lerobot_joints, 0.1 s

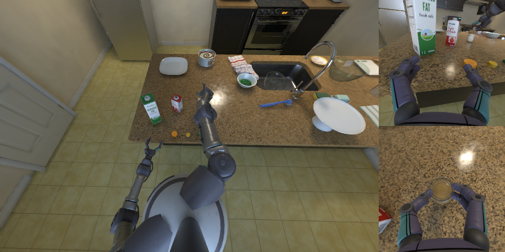R joints 84 30 -53 32 96 -29 45, 439 -562 1002, 56 -42 -71, -60 -80 0, 26, tips 0 -19 96, 8 20 97, -8 18 97. L joints 30 10 117 73 11 -7 -69, 387 -103 969, 56 -83 -4, -83 -56 0, 65, tips 0 39 96, 8 -38 97, -8 -38 97. Torso joints 452. Camera 28 -46 1674, 36 -34 -87, -69 -72 0
{"right_j1.pos": 83.6, "right_j2.pos": 30.2, "right_j3.pos": -53.0, "right_j4.pos": 32.0, "right_j5.pos": 95.7, "right_j6.pos": -29.2, "right_j7.pos": 45.2, "right_grip.pos": 31, "right_thumb_x.pos": 0.0, "right_thumb_y.pos": -18.7, "right_thumb_z.pos": 95.7, "right_index_x.pos": 7.6, "right_index_y.pos": 19.5, "right_index_z.pos": 96.8, "right_middle_x.pos": -7.6, "right_middle_y.pos": 17.8, "right_middle_z.pos": 96.6, "left_j1.pos": 30.2, "left_j2.pos": 10.0, "left_j3.pos": 116.8, "left_j4.pos": 73.1, "left_j5.pos": 10.5, "left_j6.pos": -7.4, "left_j7.pos": -69.4, "left_grip.pos": 78, "left_thumb_x.pos": 0.0, "left_thumb_y.pos": 38.6, "left_thumb_z.pos": 96.1, "left_index_x.pos": 7.6, "left_index_y.pos": -37.7, "left_index_z.pos": 96.6, "left_middle_x.pos": -7.6, "left_middle_y.pos": -37.7, "left_middle_z.pos": 96.6, "t1.pos": 452.1}

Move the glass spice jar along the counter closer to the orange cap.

{"right_j1.pos": 83.6, "right_j2.pos": 30.2, "right_j3.pos": -53.0, "right_j4.pos": 32.0, "right_j5.pos": 95.7, "right_j6.pos": -29.2, "right_j7.pos": 45.2, "right_grip.pos": 13, "right_thumb_x.pos": 0.0, "right_thumb_y.pos": -1.5, "right_thumb_z.pos": 89.1, "right_index_x.pos": 7.6, "right_index_y.pos": 4.5, "right_index_z.pos": 92.8, "right_middle_x.pos": -7.6, "right_middle_y.pos": 4.9, "right_middle_z.pos": 92.7, "left_j1.pos": 30.2, "left_j2.pos": 10.0, "left_j3.pos": 116.8, "left_j4.pos": 73.1, "left_j5.pos": 10.5, "left_j6.pos": -7.4, "left_j7.pos": -69.4, "left_grip.pos": 79, "left_thumb_x.pos": 0.0, "left_thumb_y.pos": 38.8, "left_thumb_z.pos": 96.0, "left_index_x.pos": 7.6, "left_index_y.pos": -38.0, "left_index_z.pos": 96.6, "left_middle_x.pos": -7.6, "left_middle_y.pos": -38.0, "left_middle_z.pos": 96.6, "t1.pos": 452.1}
